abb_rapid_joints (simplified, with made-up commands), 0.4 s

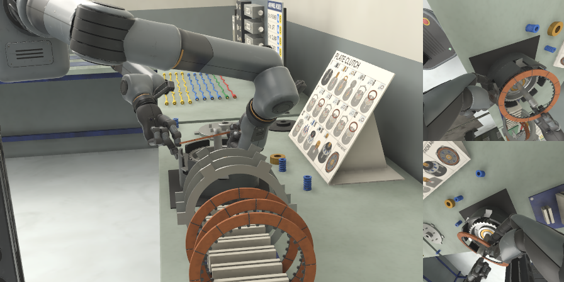R joints 27 80 -42 95 130 -75 83, 468 -281 154, -21 97 -10, 3 -10 -99, 0, tips 16 39 123, 24 53 125, 6 54 123, -14 43 57. L joints 40 45 -76 112 -123 20 -9, 359 -135 123, 19 -98 7, -1 7 100, 0, tips 35 -78 95, 30 -110 121, 6 -40 65, -13 -38 59. Torso joints 732. Base. Camera 66 -1380 493, 29 91 -29, 95 -31 -4
T_ROB_R: MoveAbsJ [27.1,80.4,-41.6,94.6,130.5,-75.0,82.6], v10, fine, tool0;
T_ROB_R: g_MoveTo 0.0;
T_ROB_R: Set_thumb [16.3,39.3,123.4];
T_ROB_R: Set_index [24.0,53.4,124.8];
T_ROB_R: Set_middle [5.6,53.5,123.4];
T_ROB_R: Set_ring [-13.5,42.8,56.7];
T_ROB_L: MoveAbsJ [39.8,45.5,-75.9,111.7,-122.5,20.3,-8.7], v10, fine, tool0;
T_ROB_L: g_MoveTo 0.0;
T_ROB_L: Set_thumb [35.5,-77.5,94.8];
T_ROB_L: Set_index [29.5,-109.9,120.8];
T_ROB_L: Set_middle [5.6,-40.3,64.6];
T_ROB_L: Set_ring [-13.0,-37.7,59.0];
Set_torso [732.2];
Set_base [0.0,0.0,0.0];

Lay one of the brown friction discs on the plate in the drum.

T_ROB_R: MoveAbsJ [27.0,80.1,-43.0,96.0,126.5,-72.4,83.9], v50, fine, tool0;
T_ROB_R: Set_thumb [24.5,79.1,100.1];
T_ROB_R: Set_index [22.1,30.7,112.9];
T_ROB_R: Set_middle [5.6,37.9,114.3];
T_ROB_R: Set_ring [-13.5,42.9,56.7];
T_ROB_L: MoveAbsJ [39.7,45.7,-75.9,112.0,-122.6,20.2,-8.7], v10, fine, tool0;
T_ROB_L: Set_thumb [35.2,-77.3,95.1];
T_ROB_L: Set_index [29.5,-108.1,120.8];
T_ROB_L: Set_middle [5.6,-40.3,64.5];
T_ROB_L: Set_ring [-12.8,-37.7,58.9];
